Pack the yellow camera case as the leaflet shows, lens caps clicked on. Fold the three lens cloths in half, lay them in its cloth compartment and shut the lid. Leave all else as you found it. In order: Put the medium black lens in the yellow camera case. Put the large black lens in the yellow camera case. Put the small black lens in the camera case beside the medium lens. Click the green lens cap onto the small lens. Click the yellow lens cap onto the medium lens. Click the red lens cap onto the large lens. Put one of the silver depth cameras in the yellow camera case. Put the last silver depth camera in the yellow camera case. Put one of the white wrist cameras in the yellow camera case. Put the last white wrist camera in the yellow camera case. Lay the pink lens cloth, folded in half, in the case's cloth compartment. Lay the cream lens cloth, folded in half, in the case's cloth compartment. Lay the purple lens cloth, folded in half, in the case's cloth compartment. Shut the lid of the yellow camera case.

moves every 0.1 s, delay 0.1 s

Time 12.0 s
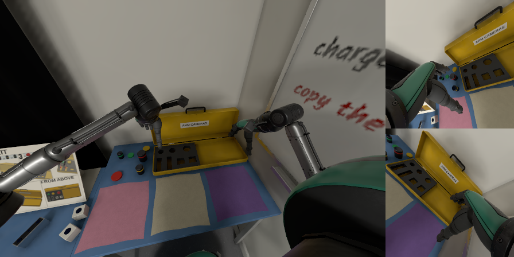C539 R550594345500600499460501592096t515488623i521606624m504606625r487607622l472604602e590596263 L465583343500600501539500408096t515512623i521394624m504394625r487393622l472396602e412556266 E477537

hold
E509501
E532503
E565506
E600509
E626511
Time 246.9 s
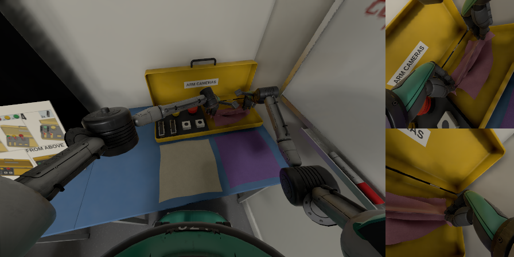C552 R572623384501600508515492598000t514539625i521549625m504548625r488547622l472549609e573586272 L527623374503600508468509406000t515459625i521445627m504449625r488453622l472451609e453559295 E500546

hold
Re494502500
hold
hold
hold
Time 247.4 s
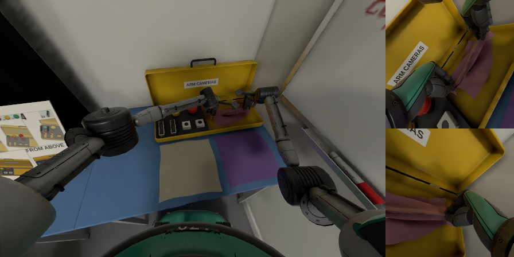C552 R572623384501600508515492599000t514539625i521549625m504548625r488547622l472549609e572587272 L527623374503600508468508406000t515459625i521445627m504449625r488453622l472451609e453559295 E500546

R501500500
hold
R501490498503500499500 L500490498503500499500e491495503
R502476495507501498500 L500477496506500498500
R503467493509502498500e501509487 L500468494508500497500
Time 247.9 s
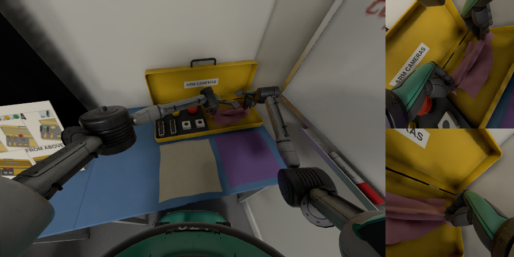C552 R573620383502599511515489598000t514539625i521549625m504548625r488547622l472549609e572587271 L527620374504599511468511406000t515459625i521445627m504449625r488453622l472451609e452558295 E500546

R503466492509502498500 L500466493509500497500
R503467492509502499500 L501467492509500497500
R504467492510502498500 L501467492509500497500
R504468490509501498500 L502469491508500497500
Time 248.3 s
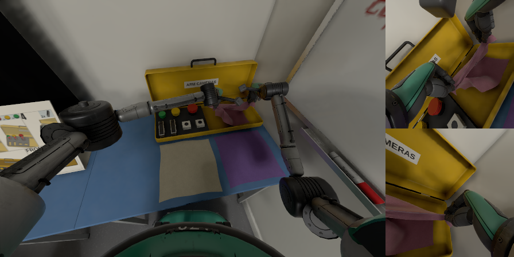C552 R574606381504597524517475595000t514539625i521549625m504548625r488547622l472549609e573591266 L528606372508597524469525408000t515459625i521445627m504449625r488453622l472451609e443556297 E500546

R504469488508500499500 L502470489508500498500
R503478490505500499500 L501479491505500499500e491494501
R501490495 L500491496
L500499500500500500500
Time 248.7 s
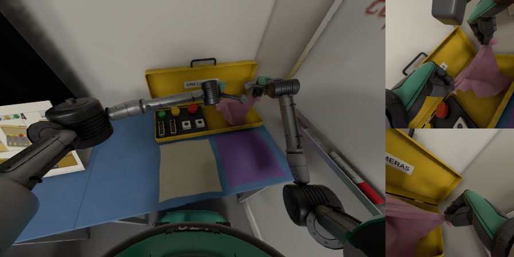C552 R575596378506594534517466592000t514539625i521549625m504548625r488547622l472549609e575593262 L529595368511594533470535411000t515459625i521445627m504449625r488453622l472451609e438554297 E500546

R501500501
hold
hold
R502488493504500499500 L500488493503500499500
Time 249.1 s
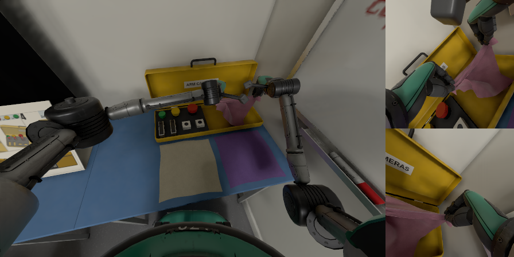C552 R575596378506594534517466592000t514539625i521549625m504548625r488547622l472549609e575593262 L529595368511594533470535411000t515459625i521445627m504449625r488453622l472451609e438553297 E500546

R503476487507500499500 L501477487506500498500
R504470484508500499500 L502471485507500498500
R503471484508500498500 L502472485507500498500
R503472485507501498500 L502472485507500498500e492493501
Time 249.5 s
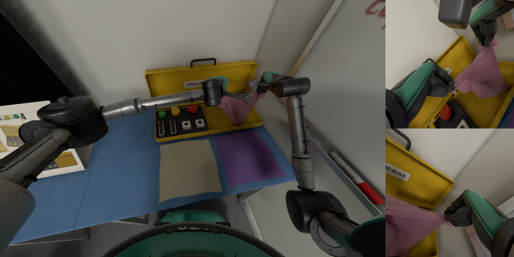C552 R576586373507590542516457589000t514539625i521549625m504548624r488547622l472549609e576594259 L530586364513590540471543414000t515459625i521445627m504449625r488453622l472451609e435553297 E500546

R504473486507501499500 L501474486507500498500e493492501
R503482491 L501483492
hold
L500500500500500500500
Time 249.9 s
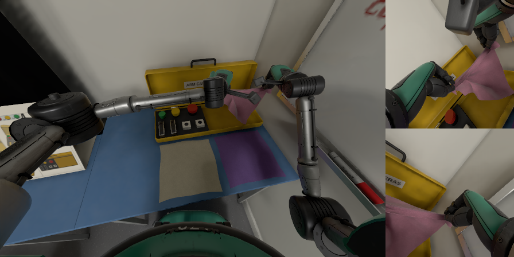C552 R577577369509587549516450585000t514539625i521548625m504548624r488547622l472549609e577595256 L530577360516587547473550418000t515459625i521445627m504449625r488453622l472451609e433551297 E500546

hold
hold
hold
hold
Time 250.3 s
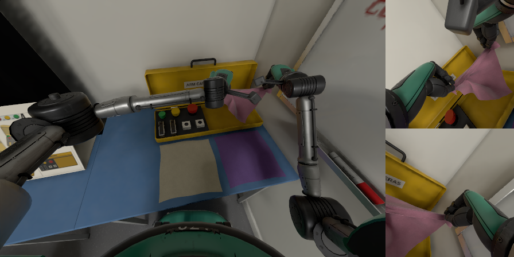C552 R577577369509587549516451585000t514539625i521548625m504548624r488547622l472549609e577595255 L530577360516586548473550418000t515459625i521445627m504449625r488453622l472451609e433551297 E500546

hold
hold
hold
hold
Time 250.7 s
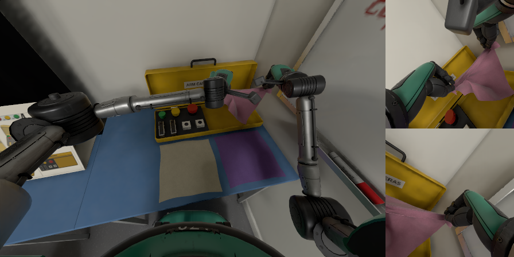C552 R577577369509587549516451585000t514539625i521548625m504548624r488547622l472549609e577595255 L530577360516587548473550418000t515459625i521445627m504449625r488453622l472451609e433551297 E500546

hold
hold
hold
R500508505499500500500 L499509505498500501500
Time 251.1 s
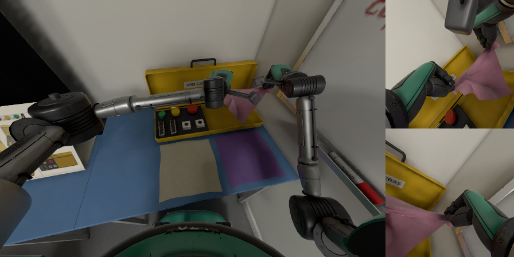C552 R577577369509587549516450585000t514539625i521548625m504548624r488547622l472549609e577595255 L530577360516586548473550418000t515459625i521445627m504449625r488453622l472451609e433551297 E500546

R499516511497500500500 L498517511496500501500
R499521514495500500500 L498522514495500502500
R499521514495500501500 L498521514495500502500
R499521512495500501500 L499522512495501502500
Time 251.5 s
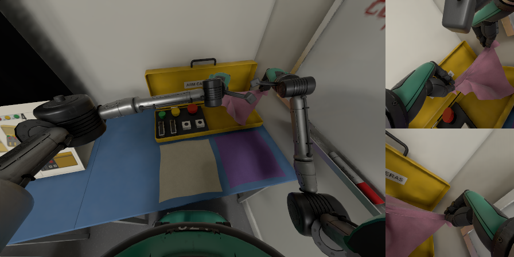C552 R576584373508589544516455588000t514539625i521548625m504548624r488547622l472549609e577594257 L530584364514589543472545415000t515459625i521445627m504449625r488453622l472451609e434552297 E500546

R499521511496500501500 L498522510495501501500
R500522509495500501500t503524490 L498524508494500502500e506502500
R500524507494500501500 L499525506494500502500e508501501
R500525505493500501500 L500525505493500502500
